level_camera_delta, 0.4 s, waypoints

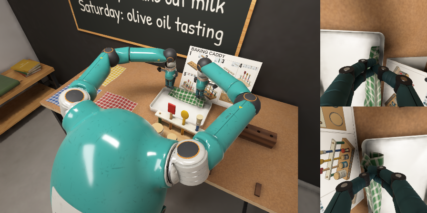R 234 730 810, 10 98 17, -45 19 -87, 0, tips 0 -5 146, 12 -4 144, -12 6 148. L 70 730 897, 9 98 17, 47 -19 86, 0, tips 0 5 145, 12 -3 147, -12 -5 146. Base. Camera 828, 0 71 70, 100 0 0

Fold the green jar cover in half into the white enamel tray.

R490514483502500499500t500530480i500485491m500473484 L490515484502500498501t500472482i500523486m500523487 B500500500
